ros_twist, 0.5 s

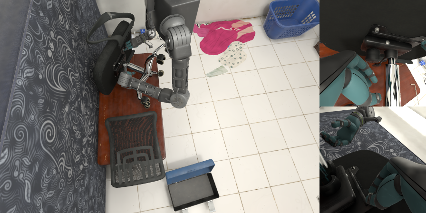R 280 -103 687, 90 -7 -42, 38 58 72, 0, tips 15 37 125, 16 59 126, 7 44 66, -10 42 59. L 287 93 667, -69 -38 -62, -73 42 55, 22, tips 15 -29 124, 21 -66 126, 4 -66 125, -12 -66 122. Base. Camera 322 795 1839, -12 -32 -94, -95 32 1

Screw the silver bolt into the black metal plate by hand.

right_twist: {linear: {x: -0.001, y: -0.001, z: -0.004}, angular: {x: 0.81, y: -0.65, z: 0.09}}
right_gripper: {position: 0.001}
right_thumb: {thumb_x: 0.002, thumb_y: 0.011, thumb_z: -0.004}
right_index: {index_x: 0.002, index_y: -0.011, index_z: -0.004}
right_middle: {middle_x: 0.000, middle_y: 0.002, middle_z: -0.005}
right_ring: {ring_x: 0.000, ring_y: 0.002, ring_z: -0.006}
left_twist: {linear: {x: 0.000, y: 0.000, z: 0.000}, angular: {x: 0.00, y: 0.00, z: 0.00}}
left_gripper: {position: 0.022}
left_thumb: {thumb_x: 0.000, thumb_y: 0.000, thumb_z: 0.000}
left_index: {index_x: 0.000, index_y: 0.000, index_z: 0.000}
left_middle: {middle_x: 0.000, middle_y: 0.000, middle_z: 0.000}
left_ring: {ring_x: 0.000, ring_y: 0.000, ring_z: 0.000}
cmd_vel: {linear: {x: 0.000, y: 0.000}, angular: {z: 0.000}}
